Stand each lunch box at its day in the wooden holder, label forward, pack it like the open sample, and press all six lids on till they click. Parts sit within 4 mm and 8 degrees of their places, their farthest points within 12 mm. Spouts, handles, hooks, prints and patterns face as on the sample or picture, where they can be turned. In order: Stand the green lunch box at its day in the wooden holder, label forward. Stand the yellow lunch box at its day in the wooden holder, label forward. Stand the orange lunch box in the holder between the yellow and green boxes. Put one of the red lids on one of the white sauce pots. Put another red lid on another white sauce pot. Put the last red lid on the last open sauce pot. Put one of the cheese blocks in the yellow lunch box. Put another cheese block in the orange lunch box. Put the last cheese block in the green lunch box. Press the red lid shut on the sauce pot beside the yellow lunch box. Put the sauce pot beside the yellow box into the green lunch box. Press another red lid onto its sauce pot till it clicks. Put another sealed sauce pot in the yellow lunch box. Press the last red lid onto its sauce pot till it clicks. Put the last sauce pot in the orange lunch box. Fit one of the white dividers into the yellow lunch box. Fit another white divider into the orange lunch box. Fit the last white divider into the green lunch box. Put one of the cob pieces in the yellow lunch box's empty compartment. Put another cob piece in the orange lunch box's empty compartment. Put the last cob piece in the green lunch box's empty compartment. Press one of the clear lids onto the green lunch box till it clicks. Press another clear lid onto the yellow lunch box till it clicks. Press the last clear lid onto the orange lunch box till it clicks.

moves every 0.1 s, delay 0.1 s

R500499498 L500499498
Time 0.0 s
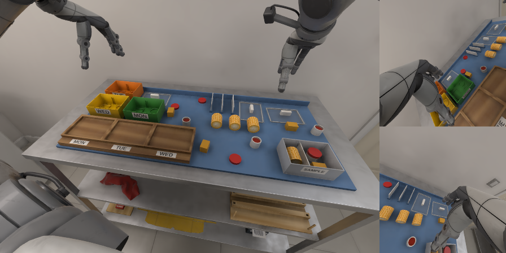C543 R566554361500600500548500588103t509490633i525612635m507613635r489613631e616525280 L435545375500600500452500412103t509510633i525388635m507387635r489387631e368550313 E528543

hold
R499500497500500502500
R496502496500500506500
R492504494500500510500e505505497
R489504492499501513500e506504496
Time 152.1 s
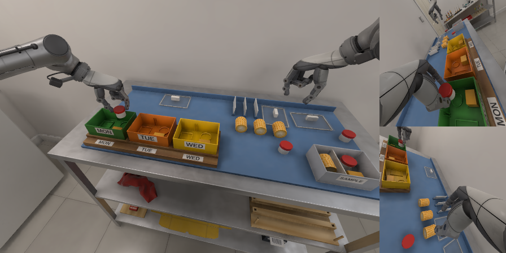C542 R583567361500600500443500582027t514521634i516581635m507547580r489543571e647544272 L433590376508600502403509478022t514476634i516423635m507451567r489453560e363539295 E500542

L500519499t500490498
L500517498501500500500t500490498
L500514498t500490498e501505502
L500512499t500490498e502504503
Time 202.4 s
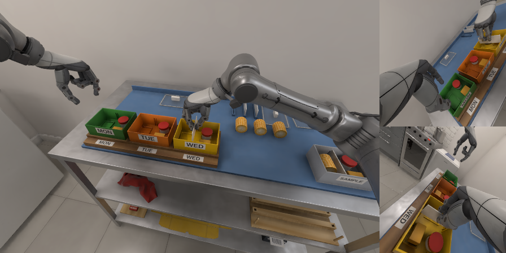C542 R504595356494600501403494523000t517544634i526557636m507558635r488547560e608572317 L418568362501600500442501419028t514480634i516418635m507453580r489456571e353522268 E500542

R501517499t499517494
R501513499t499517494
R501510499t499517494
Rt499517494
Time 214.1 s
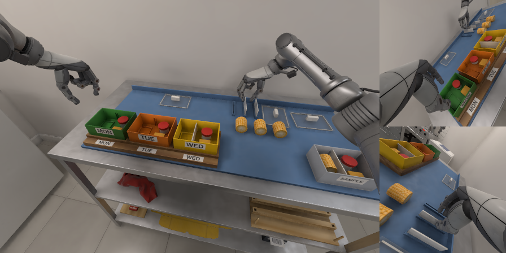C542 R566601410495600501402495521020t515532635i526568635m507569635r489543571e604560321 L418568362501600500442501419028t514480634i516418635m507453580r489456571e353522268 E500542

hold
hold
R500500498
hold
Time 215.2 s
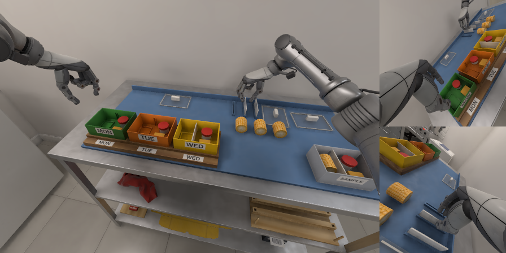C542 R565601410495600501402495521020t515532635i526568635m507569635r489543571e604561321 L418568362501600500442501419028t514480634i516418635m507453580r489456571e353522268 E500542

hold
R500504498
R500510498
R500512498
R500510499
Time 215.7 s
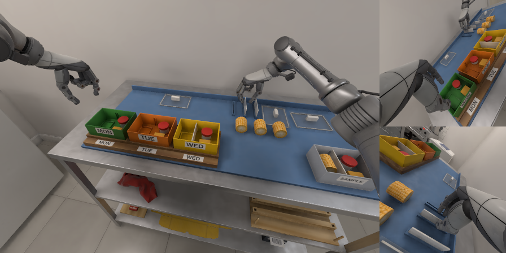C542 R565604410495600501402495521020t515532635i526568635m507569635r489543571e604562321 L418568362501600500442501419028t514480634i516418635m507453580r489456571e353522268 E500542

R500507499
R500505499
hold
hold
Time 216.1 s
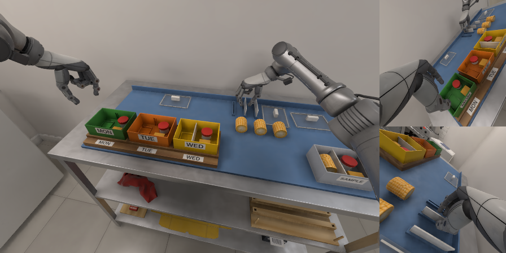C542 R565607410495600501402495521020t515532635i526568635m507569635r489543571e603564321 L418568362501600500442501419028t514480634i516418635m507453580r489456571e353522268 E500542

Rt501504500i500499500m500498500
Rt501507500i500495500m500495500
hold
Rt501506500i499495500m500495500
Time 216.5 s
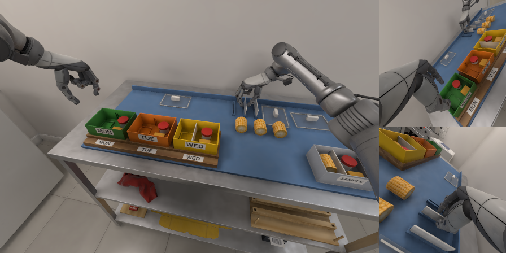C542 R565608410495600501402495521014t516536635i526567635m507567635r489543571e603564321 L418568362501600500442501419028t514480634i516418635m507453580r489456571e353522268 E500542

Rt501505500i499495500m500495500
Rt501505500i500495500m500495500
Rt501505500i500495500m500495500
Rt500501500i500495500m500495500
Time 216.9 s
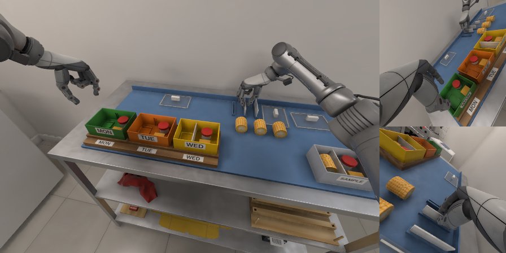C542 R565608410495600501402495521002t517542635i525560636m507560635r489543571e603564321 L418568362501600500442501419028t514480634i516418635m507453580r489456571e353522268 E500542

Rt501505498i499498499m500498499
Rt501513495i499496498m500497497r500501497
Rt502520492i498494497m500494496r500500497
Rt502518493i498492497m499493496r500500497
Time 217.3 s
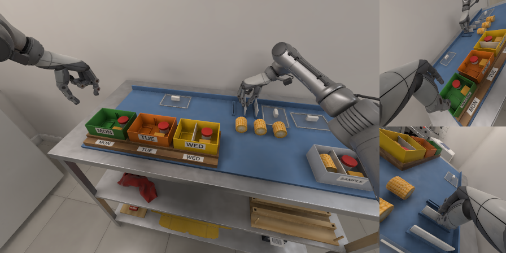C542 R565608410495600501402495521000t517543635i526558636m507559635r489543570e603564321 L418568362501600500442501419028t514480634i516418635m507453580r489456571e353522268 E500542

R500499498t502517493m499492496r500500497
Rt501516494i498491496r500500497
Rt501516494r500500497
Rt501517494r500501497
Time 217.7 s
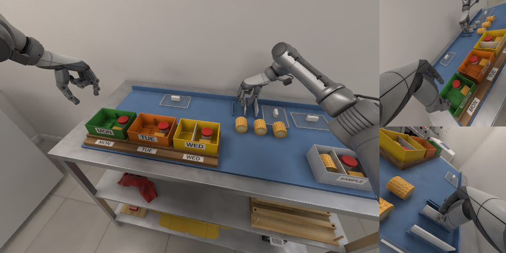C542 R565608410495600501402495521000t518544634i525558635m507559635r489544566e603564321 L418568362501600500442501419028t514480634i516418635m507453580r489456571e353522268 E500542

Rt501517494r500501497
R500498498t501517494r500501497
R500491498t501517493r500501498
R499483498t501517493r500501498e498488503
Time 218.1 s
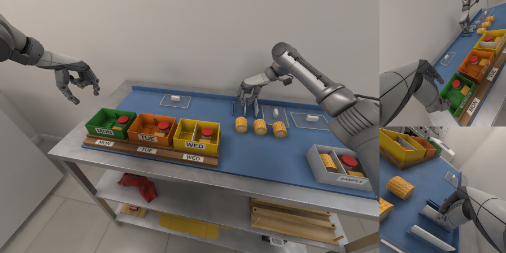C542 R565608410495600501402495521000t517544634i525558635m507559635r489545562e603564321 L418568362501600500442501419028t514480634i516418635m507453580r489456571e353522268 E500542

R493473495t501517494r500501499
R484468491t501516494r500501499
R471473485500502501500t501516494
R459482480500505501500t501516494
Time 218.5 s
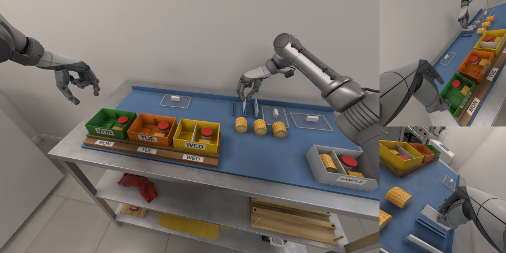C542 R561598408495600501402495521000t518544634i525559635m507559635r489546560e605560321 L418568362501600500442500419028t514480634i516418635m507453580r489456571e353522268 E500542

R454488477499505500500t501516494
R452489477500505500500t501516494
R451490477500505501500t501516494e498501501
R452491477500504501500t501516494e495499503
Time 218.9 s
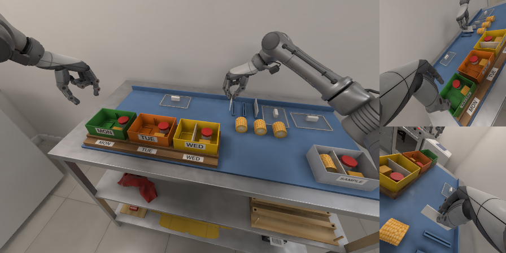C542 R542591400496600502404495528000t518544634i525559635m507559635r489546560e608561319 L418568362501600500442500419028t514480634i516418635m507453580r489456571e353522268 E500542

R452491477500504501500t501516494e491498506
R452491477500504501500t501516494e487499508
R453491477500504501500t501516494
R453490477500504501500t501516494
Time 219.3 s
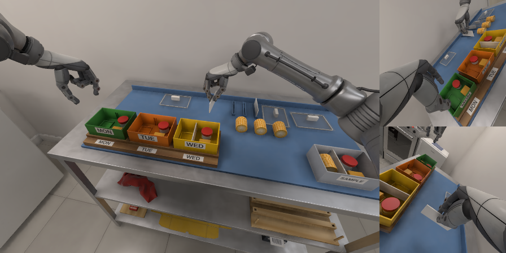C542 R521588390496600502406495535000t518544634i525559635m507559635r489546560e606559321 L418567362501600500442500419028t514480634i516418635m507453580r489456571e353522268 E500542

R452490476500505501500t500516494
R452490477500505501500t500516494
R453491477500504500500t500516494
R453490477500504500500t500516494
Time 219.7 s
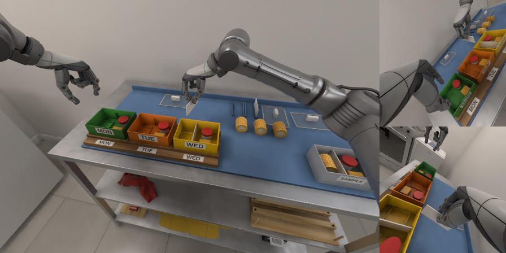C542 R500584381495600502409495541000t518544634i525559635m507559635r489546560e597559325 L418567362501600500442500419028t514480634i516418635m507453580r489456571e354522268 E500542

R453490477500504501500t500516494
R453491477500504501500t500516494
R455492478500505500500t500516494
R458495479500505500500t500516494
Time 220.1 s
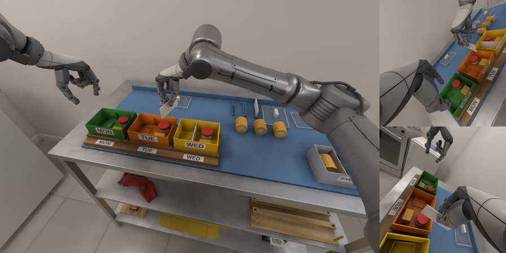C542 R479580371495600502412495547000t518544634i525559635m507559635r489546560e583557330 L418568362501600500442500419028t514480634i516418635m507453580r489456571e354522268 E500542

R467503483t500516494
R477512487501502501500t500516494
R488515493t500516494
R497514497t500516494
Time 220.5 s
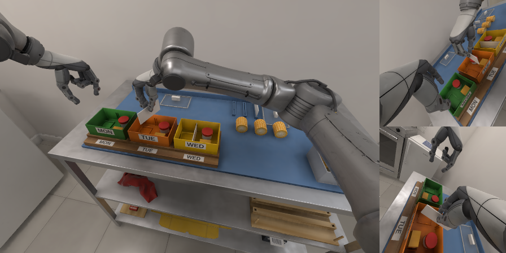C542 R464582364495600502414495552000t518544634i525559635m507559635r489546560e572558333 L419568362501600500442501419028t514480634i516418635m507453580r489456571e354522268 E500542

R500508498t500516494
Rt500516494
R501499499t500516494
Rt500516494
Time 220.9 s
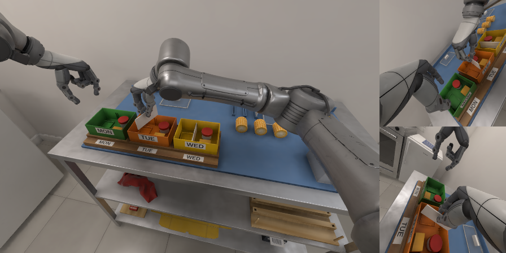C542 R462586364495600503415494552000t518544634i525559635m507559635r489546560e570561332 L419567362501600500442501419028t514480634i516418635m507453580r489456571e354522268 E500542

Rt500516494
Rt499516494i499492497
Rt499516494
Rt499516494
Rt499516494
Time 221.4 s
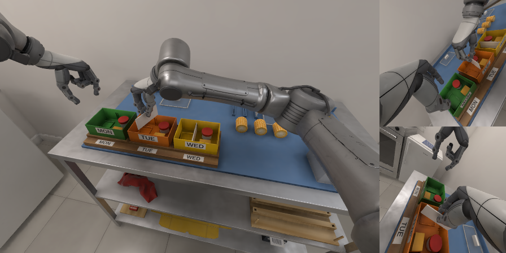C542 R462586364495600503415494552000t518544634i526559635m507559635r489546560e571561332 L419568362501600500442501419028t514480634i516418635m507453580r489456571e354522268 E500542

Rt499516494
Rt499516494
R502499499t499516494
Rt499516494
Rt499516494
Rt499516494
Rt499516494
R502502499t499516494
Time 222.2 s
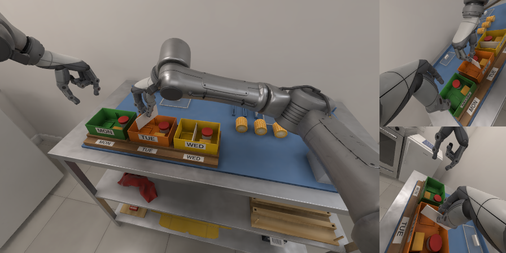C542 R463586364495600503415494552000t518544634i526559635m507559635r489546560e571561332 L419568362501600500442501419028t514480634i516418635m507453580r489456571e354522268 E500542

R503510499501499501500t499516494
R503512499502497501500t499516494
R503506499502494501500t499516494
R501501499501491501500t499516494
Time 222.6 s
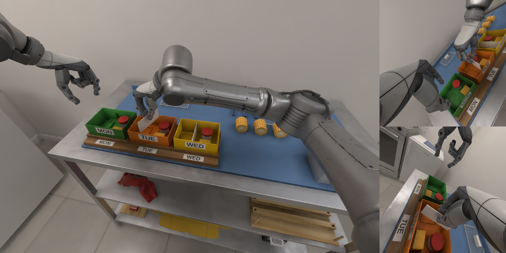C542 R463589364494600504413493549000t518544634i526559635m507559635r489546560e572563332 L419567362501600500442501419028t514480634i516418635m507453580r489456571e354522268 E500542

R501500499500489500500t499516494
R501500499499488500500t499516494
R501500499500487500500t499516494
R501500500500487500500t499516494e499494501
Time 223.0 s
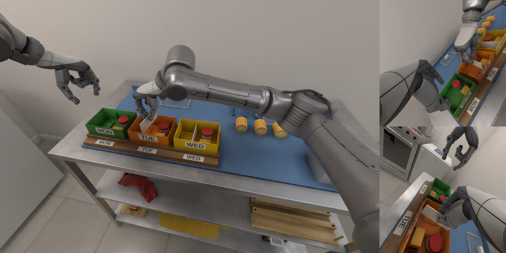C542 R463590364493600503406492534000t518544634i526559635m507559635r489546560e573563332 L419568362501600500442501419028t514480634i516418635m507453580r489456571e354522268 E500542

R501499499500489500500t499516494
R501499499500493501500t499516494
Rt499516494
R502499499500499500500t499516494
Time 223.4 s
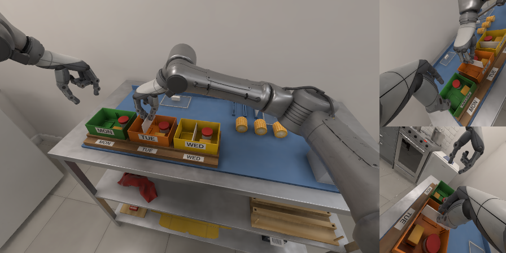C542 R463590364492600502402492520000t518544634i526559635m507559635r489546560e573561332 L419567362501600500442501419028t514480634i516418635m507453580r489456571e354522268 E500542

Rt499516494
Rt499516494
Rt499516494
Rt499516494i498491497
Rt499516494
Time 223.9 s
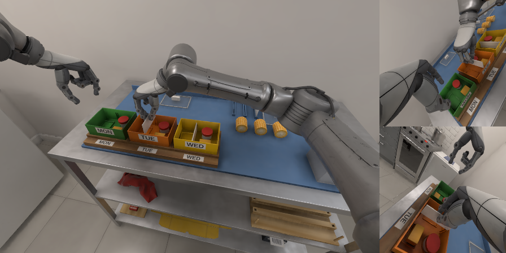C542 R463590364492600502402492520000t518544634i526559635m507559635r489546560e573561332 L418567362501600500442501419028t514480634i516418635m507453580r489456571e354522268 E500542

Rt499516494
R500500499t499516494
R500501499499500500500t499516494
R500502499t499516494
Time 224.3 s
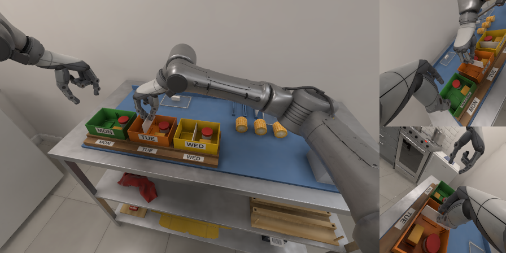C542 R463590364492600502402492520000t517544634i526558636m507559635r489546560e573561332 L418567362501600500442501419028t514480634i516418635m507453580r489456571e354522268 E500542

R501503499t499516494
R501504499t499516494m499493497
R501505499t499516494
R501505499t499516494
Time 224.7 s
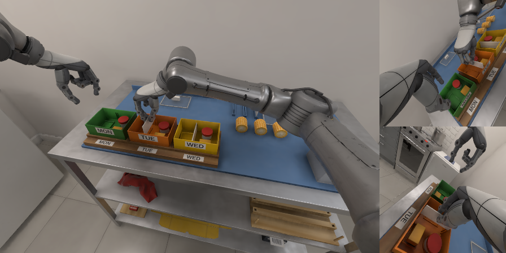C542 R463592364493600501402492520000t517544634i526558636m506559635r489546560e573562332 L419567362501600500442501419028t514480634i516418635m507453580r489456571e354522268 E500542

R501504499t499516494
R501504499t499516494
R501505499t499516494
R501505498t499516494
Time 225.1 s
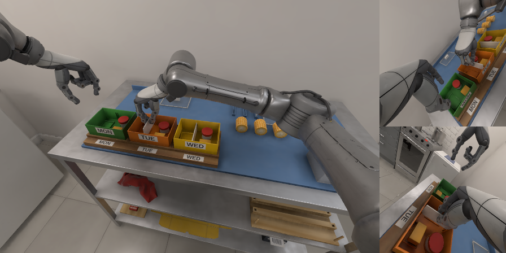C542 R463595364493600501402492520000t517544634i526558636m506559635r489546560e573564332 L419567362501600500442501419028t514480634i516418635m507453580r489456571e354522268 E500542

R501504498t499516494i497491496
R501504499t499516494
R501505499t499516494
R501505499t499516494
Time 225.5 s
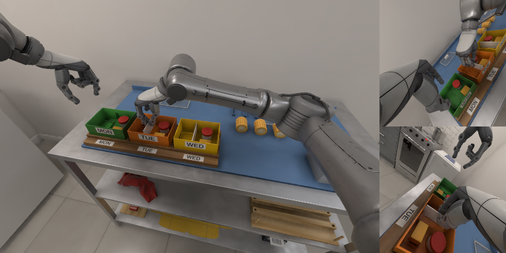C542 R463597364493600501402492520000t518544634i525559635m506559635r489546560e573565331 L419567362501600500442501419028t514480634i516418635m507453580r489456571e354522268 E500542

R501505499t499516494
R501505499t499516494
R501505499t499516494
R501504499t499516494
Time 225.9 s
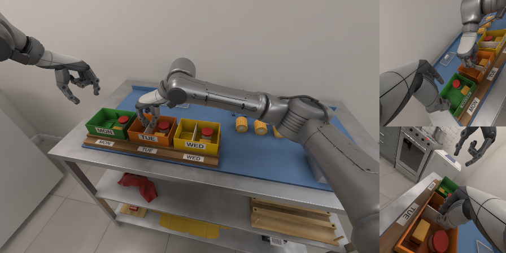C542 R463600364493600501402492520000t517544634i525559635m506559635r489546560e573567331 L419567362501600500442501419028t514480634i516418635m507453580r489456571e354522268 E500542

R501504499t498516494
R501503499t498516494
Rt498516494
Rt498516494m500493497
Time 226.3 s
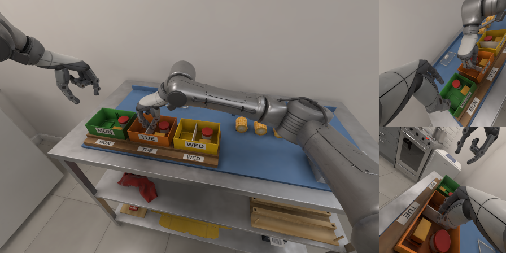C542 R463602364493600501402492520000t517544634i525558635m506559635r489546560e573568331 L418567362501600500442501419028t514480634i516418635m507453580r489456571e354522268 E500542

Rt498516494
Rt498516494
Rt498516494
Rt498516494
Rt498516494
Rt498516494
Rt499508497i499495498m500497498
Rt500499500i500499500m500499500
Ri500501500m500501500
hold
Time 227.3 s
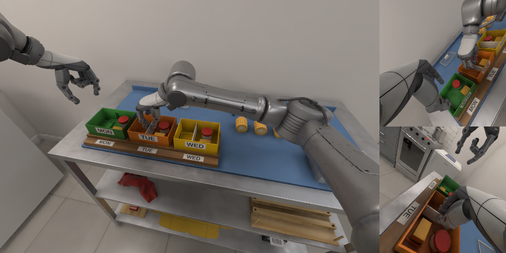C542 R463602364493600501402492520000t517542635i525559636m507559635r489546560e573568331 L418567362501600500442501419028t514480634i516418635m507453580r489456571e354522268 E500542

Rt500500499i500501500m500501500
Rt500499500i500501500m500502500
Rt499495500i500505500m500505500r500500501
Rt499492500i500507500m500506500r500498505
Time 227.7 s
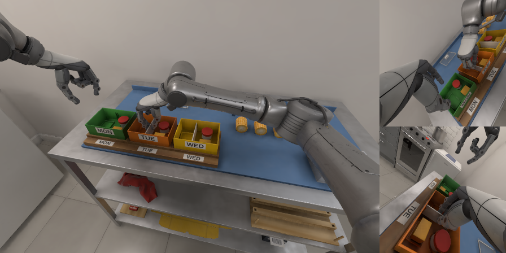C542 R463602364493600501402492520003t517541634i525561635m507561635r489546560e573568331 L419567362501600500442501419028t514480634i516418635m507453580r489456571e354522268 E500542

Rt499494500i500505500r500499506
Rr500499506
Rr500499506
hold
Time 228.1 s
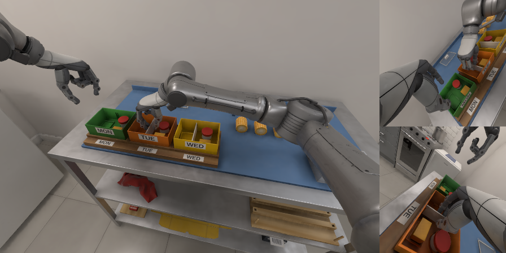C542 R463602364493600501402492520015t516535634i525567635m507566635r489545567e573568331 L419567362501600500442501419028t514480634i516418635m507453580r489456571e354522268 E500542

Rr500499503
hold
hold
hold
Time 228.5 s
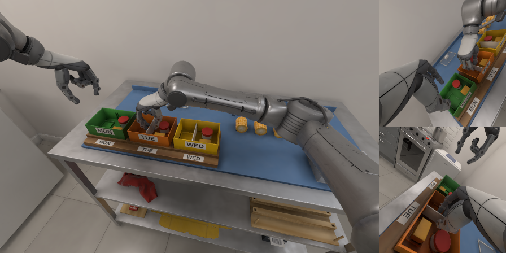C542 R463602364493600501402492520015t516535634i525567635m507566635r489543571e573568331 L418567362501600500442501419028t514480634i516418635m507453580r489456571e354522268 E500542

R501491499 L495496499
R501482499 L488493500500499500500
R501470498 L477493501
R504464499t500499500i500501500m500502500 L467496501500498500500
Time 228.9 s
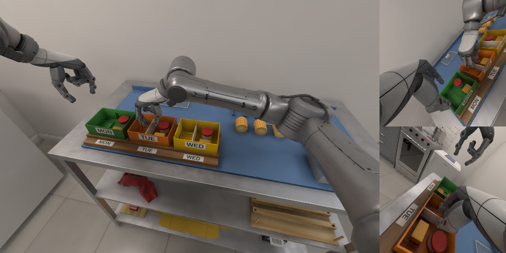C542 R463597364493600501402492520015t516535634i525567635m507566635r489543571e573566331 L415566362501600500443501418028t514480634i516418635m507453580r489456571e353522267 E500542

R520473506t500498500i500502500 L457497502500497500500
R538487513m500502500 L452496503500497501500
R549498517 L452495504500497501500
R551503518 L453496504500497501500
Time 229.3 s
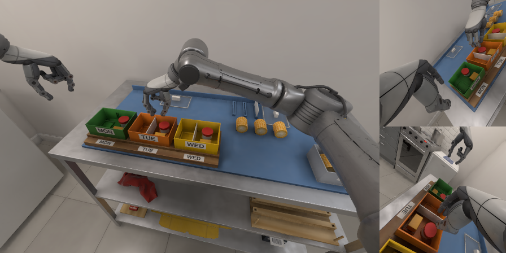C542 R474588368492600502402492520019t516533634i525568635m507569635r489543571e579560331 L396565364501600500446501416028t514480634i516418635m507453580r489456571e352522261 E500542

R551504518e532499490 L455497503
R550504518500500499500 L461498502500498500500
R550504518 L472501501
R551505518 L483503500500499501500
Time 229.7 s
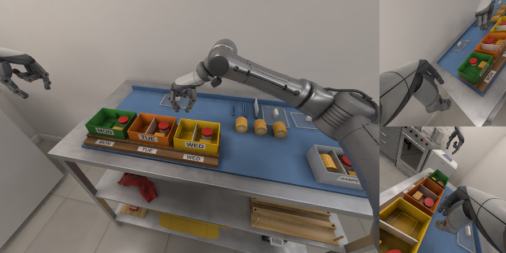C542 R495590376493600502402492520020t516533634i525568635m507569635r489543571e594561326 L377564365502600500449501414028t514480634i516418635m507453580r489456571e351522258 E500542

R551505518499500499500 L493502500500499501500
R551504518
R551504518
R551505518
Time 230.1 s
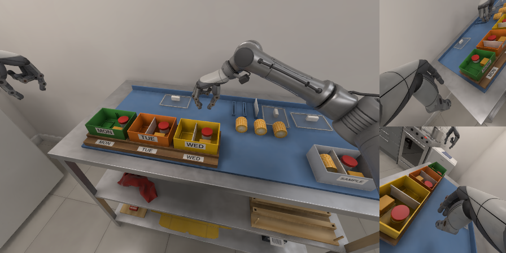C542 R517592384493600501402493520020t516533634i525568635m507569635r489543571e605562321 L373565366501600500449500414028t514480634i516418635m507453580r489456571e351523258 E500542

R550505517
R550504518e511496493
R550504518500501499500
R551504518
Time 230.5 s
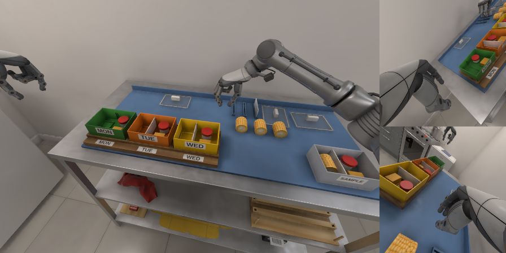C542 R539594393493600501402493520020t516533634i525568635m507569635r489543571e611561317 L373565366501600500449500414028t514480634i516418635m507453580r489456571e351523258 E500542

R551505518
R550504518500500499500
R548504517
R545504515
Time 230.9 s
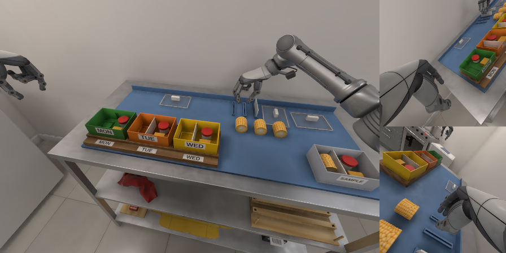C542 R561597401494600501402494520020t516533634i525568635m507569635r489543571e613560316 L373565366501600500449500414028t514480634i516418635m507453580r489456571e351523258 E500542

R539503513
R531503511
R520507507
R510509503
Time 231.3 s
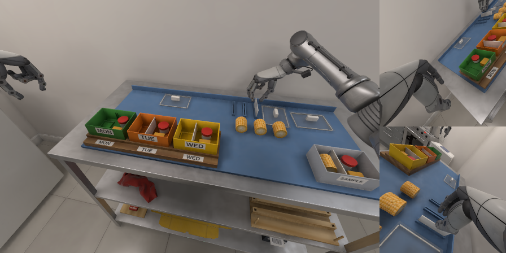C542 R576599407494600501402494520020t516533634i525568635m507569635r489543571e610559318 L373565366501600500449500414028t514480634i516418635m507453580r489456571e350523258 E500542

R504505500
hold
R501499498
hold
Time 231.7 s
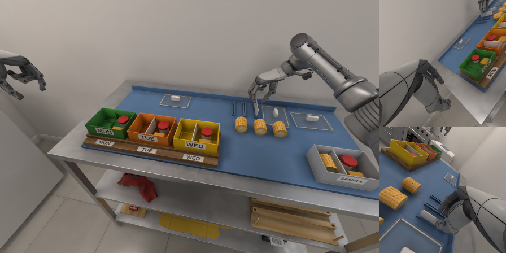C542 R578601407494600501402494520020t516533634i525568635m507569635r489543571e609559319 L373565366501600500449500414028t514480634i516418635m507453580r489456571e351523258 E500542

hold
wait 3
R499499499
hold
L501498499
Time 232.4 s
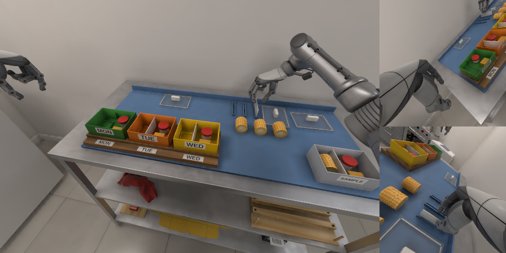C542 R578601407495600501402494520020t516533634i525568635m507569635r489543571e609559319 L373565366501600500449500414028t514480634i516418635m507453580r489456571e351523258 E500542

hold
hold
R500505498501500499500e499499501
R500511498
